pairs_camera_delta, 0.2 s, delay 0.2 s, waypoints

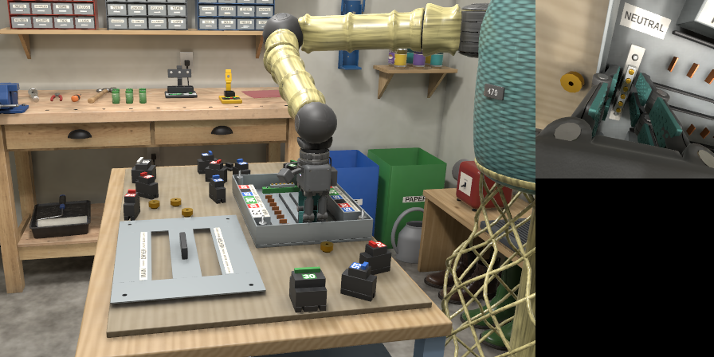R 96 104 1266, -2 95 30, -20 -30 93, 26. Base. Camera 528, 2 -95 -31

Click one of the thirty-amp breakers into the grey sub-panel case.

position x=+1 y=-29 z=-9 rotation rx=+0.2 ry=-0.3 rz=+0.5 grip=+1 | base forward=+0 left=+0 turn_left=+0.0
